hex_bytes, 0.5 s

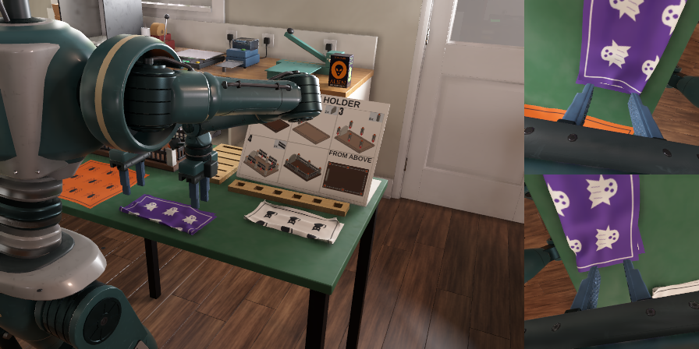R -146 566 1055, 0 100 0, 43 0 90, 34. L -338 576 1147, 0 100 1, -42 1 -91, 50. Base. Camera 634, 1 42 91, 100 -2 0

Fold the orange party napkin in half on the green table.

800800800800800800B198008008008008008008BF847A37800
